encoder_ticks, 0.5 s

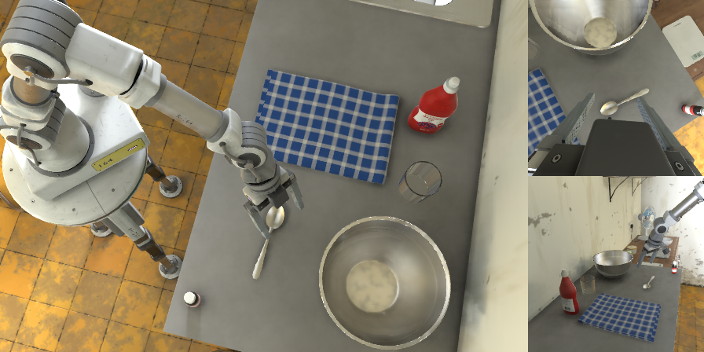R joints -49 21 -5 113 -25 29 54, 419 322 138, 40 7 -92, 18 -98 0, 80. Torso joints 339. Camera 596 167 1174, -25 16 -96, 52 85 0
1489,2282,1995,3331,1769,2380,2664,80,339

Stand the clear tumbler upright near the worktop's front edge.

1335,2419,1952,3148,1690,2417,2821,80,339
